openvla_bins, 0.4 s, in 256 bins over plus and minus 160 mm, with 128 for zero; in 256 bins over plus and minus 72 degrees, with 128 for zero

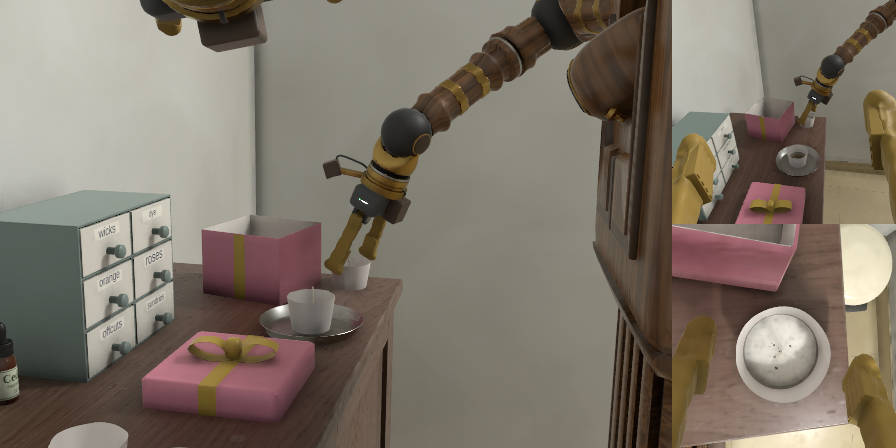R 26 49 1103, -35 85 39, 53 -17 83, 86. L -59 -156 489, 3 -14 99, 98 -18 -6, 100. Camera 318, 1 -98 -20

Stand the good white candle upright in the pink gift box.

126 133 130 128 128 128 220 128 128 128 128 128 128 255
